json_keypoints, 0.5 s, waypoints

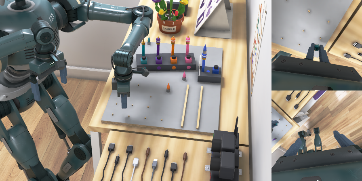R 368 -195 1089, 0 0 -100, 0 -100 0, 110. L 438 100 873, 0 0 -100, 61 -79 0, 17. Base. Camera 1330 -985 1967, -49 64 -59, 80 60 -1
{"right": {"points": [368.4, -194.8, 1208.7, 368.4, -129.8, 1088.7, 368.4, -259.8, 1088.7]}, "left": {"points": [438.6, 99.9, 993.1, 449.6, 85.6, 873.1, 427.1, 114.7, 873.2]}, "base": [0.0, 0.0, 0.000]}

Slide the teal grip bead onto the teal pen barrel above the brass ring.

{"right": {"points": [368.3, -194.5, 1208.8, 368.2, -129.6, 1088.8, 368.2, -259.6, 1088.9]}, "left": {"points": [353.3, 269.1, 1047.5, 357.5, 260.3, 927.4, 347.1, 277.3, 927.5]}, "base": [-0.3, 0.1, 0.000]}
